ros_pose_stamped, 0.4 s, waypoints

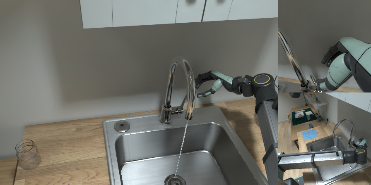R -57 -820 174, 77 -13 -63, 0 -98 21, 40, tips 15 19 124, 21 73 126, 4 74 125, -12 75 122. Camera 340 -130 772, -18 -75 -63, -98 21 3
pose: {position: {x: -0.0572, y: -0.8203, z: 0.1740}, orientation: {x: 0.901, y: 0.045, z: 0.422, w: 0.095}}
gripper: {position: 0.0396}
thumb: {thumb_x: 0.0151, thumb_y: 0.0190, thumb_z: 0.1244}
index: {index_x: 0.0209, index_y: 0.0733, index_z: 0.1256}
middle: {middle_x: 0.0041, middle_y: 0.0738, middle_z: 0.1253}
ring: {ring_x: -0.0124, ring_y: 0.0746, ring_z: 0.1217}

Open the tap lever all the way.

pose: {position: {x: -0.0243, y: -0.8199, z: 0.1442}, orientation: {x: 0.901, y: 0.045, z: 0.421, w: 0.095}}
gripper: {position: 0.0252}
thumb: {thumb_x: 0.0152, thumb_y: 0.0252, thumb_z: 0.1244}
index: {index_x: 0.0209, index_y: 0.0632, index_z: 0.1256}
middle: {middle_x: 0.0041, middle_y: 0.0654, middle_z: 0.1253}
ring: {ring_x: -0.0124, ring_y: 0.0662, ring_z: 0.1217}
